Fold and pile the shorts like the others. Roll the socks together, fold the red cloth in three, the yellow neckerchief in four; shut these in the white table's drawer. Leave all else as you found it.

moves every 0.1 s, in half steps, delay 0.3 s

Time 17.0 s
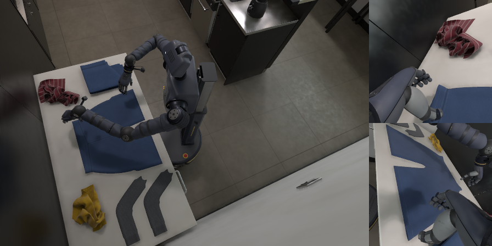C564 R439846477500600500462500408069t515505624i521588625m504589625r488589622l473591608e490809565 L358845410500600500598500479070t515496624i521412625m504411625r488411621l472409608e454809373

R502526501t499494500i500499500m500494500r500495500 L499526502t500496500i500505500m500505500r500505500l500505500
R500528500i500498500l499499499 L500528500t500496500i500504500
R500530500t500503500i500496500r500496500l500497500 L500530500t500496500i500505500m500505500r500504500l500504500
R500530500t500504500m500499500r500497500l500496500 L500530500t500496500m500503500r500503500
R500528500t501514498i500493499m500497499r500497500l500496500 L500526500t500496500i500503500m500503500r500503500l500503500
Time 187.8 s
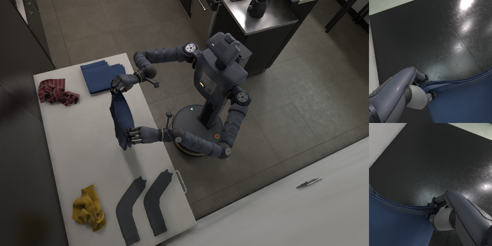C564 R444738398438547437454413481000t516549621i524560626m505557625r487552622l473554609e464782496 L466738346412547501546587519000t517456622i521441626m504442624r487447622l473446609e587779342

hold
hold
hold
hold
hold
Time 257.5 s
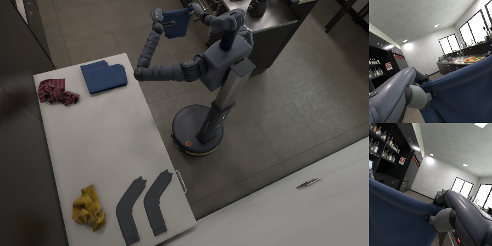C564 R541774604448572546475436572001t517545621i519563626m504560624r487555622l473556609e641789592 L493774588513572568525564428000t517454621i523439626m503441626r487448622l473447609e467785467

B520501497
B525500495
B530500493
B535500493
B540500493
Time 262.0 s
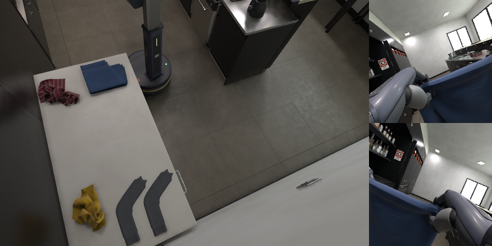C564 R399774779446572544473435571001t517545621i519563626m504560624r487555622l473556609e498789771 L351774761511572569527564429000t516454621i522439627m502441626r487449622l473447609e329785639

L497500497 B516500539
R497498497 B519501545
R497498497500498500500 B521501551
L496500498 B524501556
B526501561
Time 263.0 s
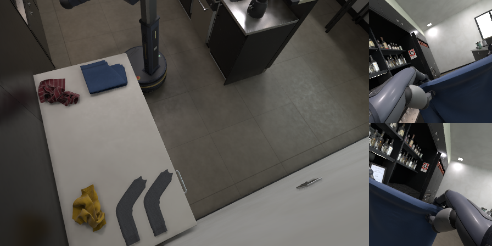C564 R344774766435572524451436559001t517545621i519563626m504560624r487555622l473556609e447789789 L306774734487572568549564441000t516454621i522439626m502441626r487449622l473447609e324786614

R499500498 B535503584
B536503585
B536503585
B537503586
B537503586
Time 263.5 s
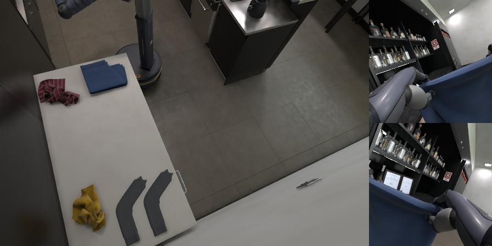C564 R301774740431572504436436542001t517545621i519563626m504560624r487555622l473556609e394789792 L274774698468572562564564458000t516454621i522439626m502441626r487449622l473447609e327786589

B536503585
B535503584
B535503582
B534503579
B533503576
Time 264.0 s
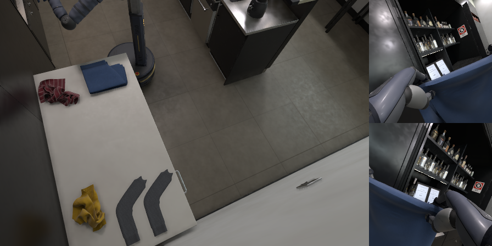C564 R266774699433572482426436519001t518545621i519563626m504559624r487555622l473556609e337789778 L253774651450572548574564481000t516454621i522439626m502441626r487449622l473447609e338786564

Rm501490496 B531503572
B530503568
Rr500499500 B528502563
Rt503532480 B525502558
R501498503 B523502553
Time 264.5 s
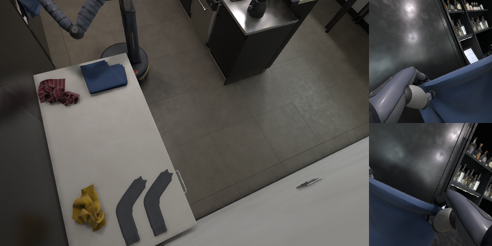C564 R246774654441572463423436497001t518545621i519563626m504559624r487555622l473556609e291789749 L248774604438572532577564503000t516454621i522439626m502441626r487449622l473447609e355786545

B521502549
R503498504 L502498501 B518502542
B515501535
L502498504 B512501529
B509501523
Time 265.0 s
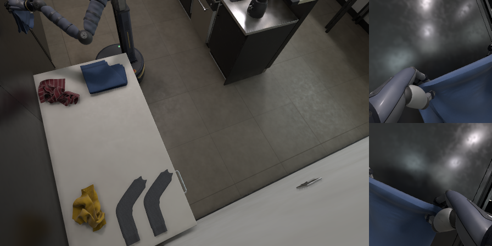C564 R241774620450572452426436481001t518545621i519563626m504559624r487554622l473556609e264789721 L253774571433572519574564519000t516454621i522439626m502441626r487449622l473447609e370786534

L500498503 B507501517
R502496504m501490495 L500498503 B504501510
B501501506
R499498504 B499501509
B500501518
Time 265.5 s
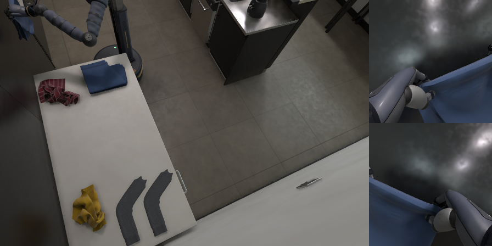C564 R241774605454572448428436475000t518545621i519563626m504559624r487554622l473556609e254789706 L257774557432572513572564525000t516454621i522439626m502441626r487449622l473447609e377786531

R503498500 B500501529
L502500494 B500501537
R502500494 L502500494 B500501545
L504498498 B500501553
B500501559
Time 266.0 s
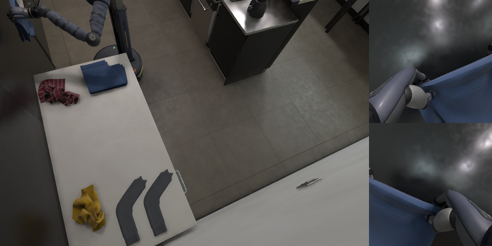C564 R244774598457572445429436471000t518545621i519563626m504559624r487554622l473556609e251789700 L263774551431572509571564529000t516454621i522439626m502441626r487449622l473447609e383786531

B500501565
R503498500 B499501571
L503500497 B499501576
R503498500 B499501580
B500501582
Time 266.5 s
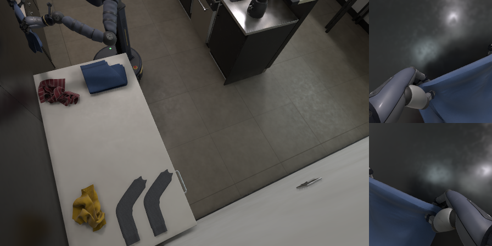C564 R262774568472572437438436455000t518545621i519563626m504559624r487554622l473556609e245789667 L292774527431572492562564545000t516454621i522439626m502441626r487449622l473447609e415786537

B499501583
B499501583
Ri501472488 B499501582
B499501581
Ri501472488 B499502577
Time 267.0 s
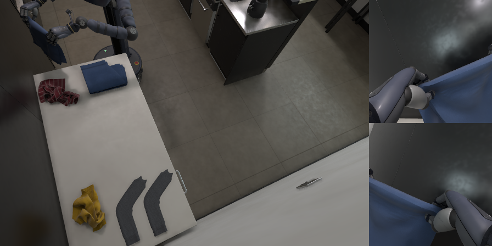C564 R295774539492572431455436438000t519545621i519563626m504559624r487554622l473556609e248789628 L335774509437572472545564562000t516454621i522439626m502441626r487449622l473447609e450786555

B499502574
B499502568
B499502562
L498498502 B499502556
B499502548
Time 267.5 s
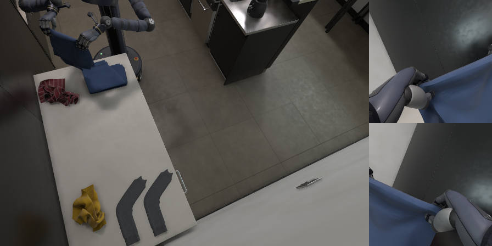C564 R328774522510572431472436429000t519545621i520563626m504559624r487554622l473556609e259789600 L375774504446572456528564571000t516454621i522439626m502441626r487449622l473447609e472786576

B498502540
L498498502 B498502531
R496498504 L496498502 B499502523
B499502513
R496500499 L498500500
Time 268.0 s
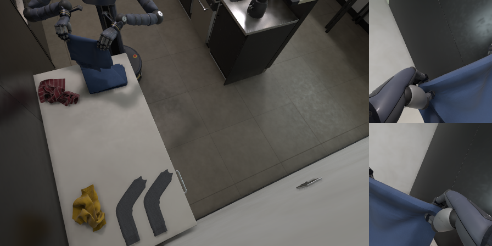C564 R355774516523572434486436425000t519546621i520563626m504559624r487554622l473556609e274789577 L405774507455572447514564575000t516454621i522439626m502441626r487448622l473447609e487786599

R496500499
L498498502
hold
hold
hold
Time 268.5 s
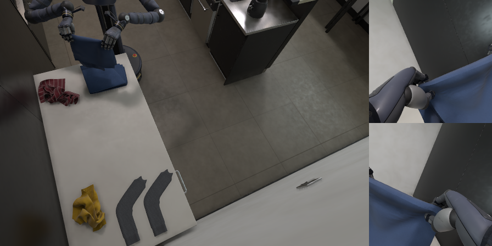C564 R357774516524572435488436424000t519546621i520563626m504559624r487554622l473556609e275789575 L407774508456572446512564576000t516454621i522439626m502441626r487448622l473447609e488786601

hold
hold
B500500500
hold
hold
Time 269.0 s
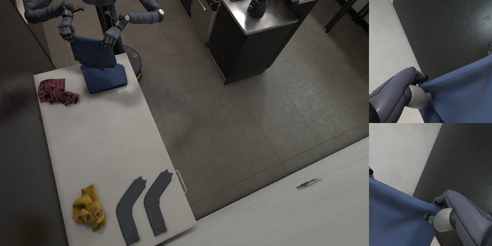C564 R358774516524572435488436424000t519546621i520563626m504559624r487554622l473556609e275789575 L407774508456572446512564576000t516454621i522439626m502441626r487448622l473447609e488786602

hold
hold
hold
hold
hold
hold
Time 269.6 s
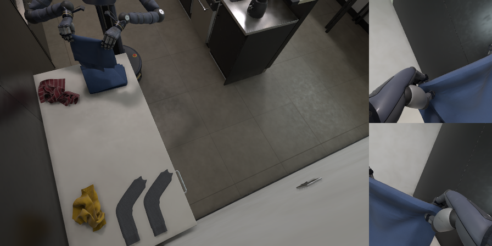C564 R358774516524572435488436424000t519546621i520563626m504559624r487554622l473556609e275789575 L407774508456572446512564576000t516454621i522439626m502441626r487448622l473447609e488786602

hold
hold
hold
hold
hold
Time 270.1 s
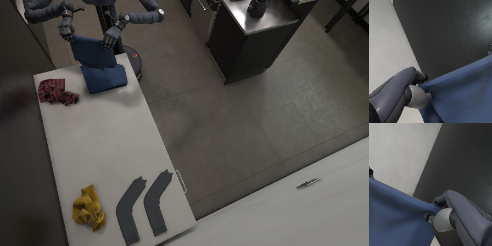C564 R358774516524572435488436424000t519546621i520563626m504559624r487554622l473556609e275789575 L407774508456572446512564576000t516454621i522439626m502441626r487448622l473447609e488786602

hold
hold
hold
hold
hold
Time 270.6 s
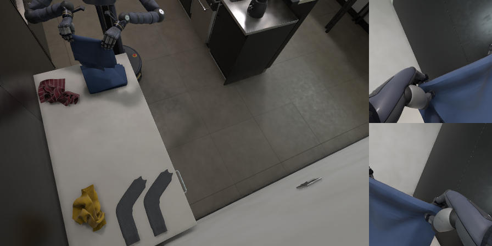C564 R358774516524572435488436424000t519546621i520563626m504559624r487554622l473556609e275789575 L407774508457572446512564576000t516454621i522439626m502441626r487448622l473447609e488786602

hold
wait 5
L500500502
R497502504500498500500 L499502508500498500500
R497504506500496500500 L496504514500496500500
R494506511500494500500 L493506521500494500500
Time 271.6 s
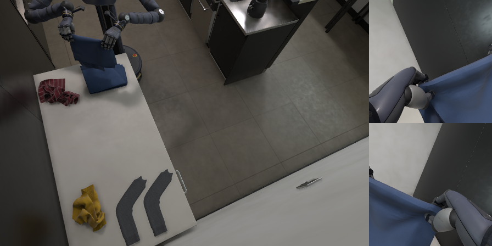C564 R358774516524572435488436424000t519546621i520563626m504559624r487554622l473556609e275789575 L407774508456572446512564576000t516454621i522439626m502441626r487448622l473447609e488786602

R492508513502492500500 L489508529502492500500
R489514517502488500500 L488512537502488500500
R489516519502486500500 L485514542502486500500
R487516518502486500500 L485516544502486500500
R487514518502486498500 L485516544502486500500
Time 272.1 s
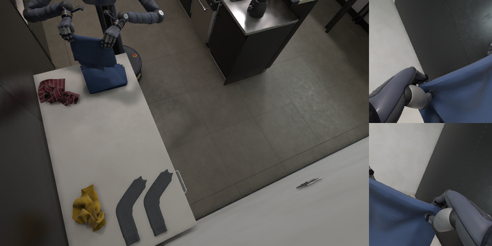C564 R357775518527572436491436424000t519546621i520563626m504559624r487554622l473556609e272788578 L406776512459572445509564576000t516454621i522439626m502441626r487448622l473447609e487789603

R489516519502486498500 L485516544502486500500
R489516519502486500500 L485516544502486500500
R489516519502486500500 L485516542504486499500e480522501
R489516519502486500500 L485516544504486499500e478520499
R489516519502486500500 L485514544502486500500e475524502
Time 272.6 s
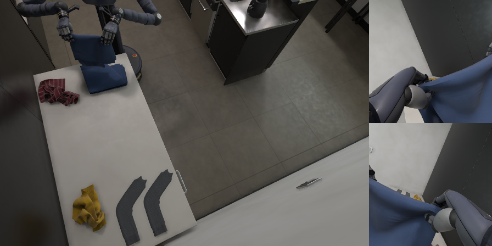C564 R354780523535573442501438422000t519546621i520563626m504559624r487554622l473556609e261786586 L403780523466573441499563578000t516454621i522439626m502441626r487448622l473447609e482798606

R489516521502486500500 L485516544502486500500e471528504
R489514519502486500500 L485516542502486500500e467528501
R489516519502486500500 L485518544502486500500
R487516518502486500500 L485516544502486500500
R487516518502486500500 L485516542504486501500
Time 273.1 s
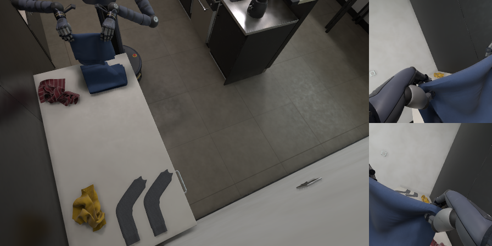C564 R351785528541575448511439422000t519546621i520563626m504559624r487554622l473556609e252779596 L399784535474574438488561579000t516454621i522439626m502441626r487448622l473447609e476805607

R489516519504486501500 L485514542504486501500
R489516517504486501500 L487516545502486498500
R489516517502486498500 L487516545502486498500e461520502
R489514519502486498500 L485516542502486500500
R489514517502486500500 L486514536502488500500e455528515
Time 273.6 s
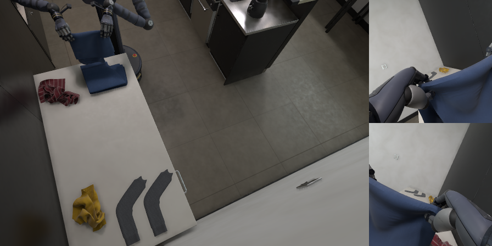C564 R348790533548576456523441422000t519546621i520563626m504559624r487554622l473556609e245770605 L395789547482576437477559577000t516454621i522439626m502441626r487448622l473447609e464814608

R492512515502488500500 L489512531502490500500e453534527
R494508511502492500500 L492508523502492500500e461530528
R497504508 L495506517502494500500e472520522
R498502502500498500500 Le484510512
hold
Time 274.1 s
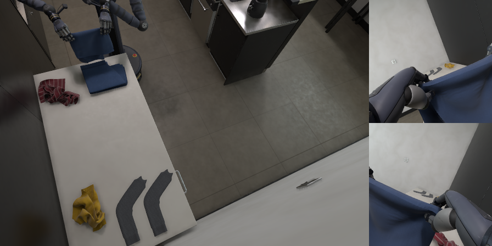C564 R346793537553577463531442425000t519546621i520563626m504559624r487554622l473556609e242764610 L392793556489577437469558576000t516454621i522439626m502441626r487448622l473447609e455820611

hold
hold
hold
hold
hold
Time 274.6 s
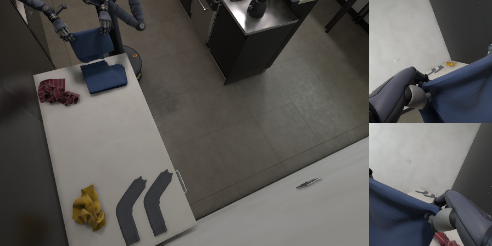C564 R346794538553577464533443425000t520546621i520563626m504559624r487554622l473556609e241762611 L392794558490577437467557575000t516454621i522439626m502441626r487448622l473447609e451822614

hold
hold
hold
hold
hold
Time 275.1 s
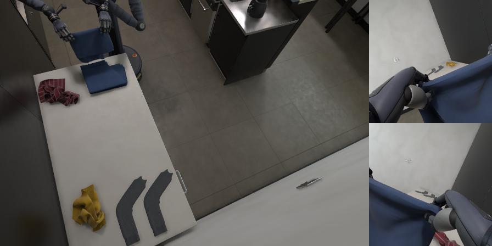C564 R346794538553577464533443425000t520546621i520563626m504559624r487554622l473556609e241762611 L392794558490577437467557575000t516454621i522439626m502441626r487448622l473447609e451822614

hold
hold
hold
R502504500 L502504500e498506510
R503508496502500502500 L503508496e497510518
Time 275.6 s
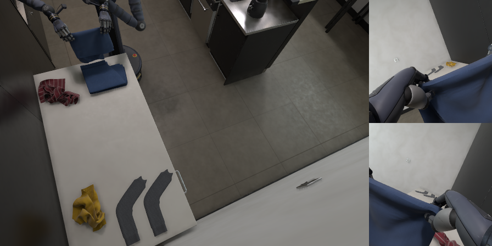C564 R346794538553577464533443425000t520546621i520563626m504559624r487554622l473556609e241762611 L392794558490577437467557575000t516454621i522439626m502441626r487448622l473447609e451822614

R503514494504500503500 L503514494504500501500e496512524
R505516491504500501500 L505518491e500510524
R506522487506500501500 L506522487506500503500
R507524483506500503500 L509524483506500503500
R509522481506500503500 L511524481506498503500
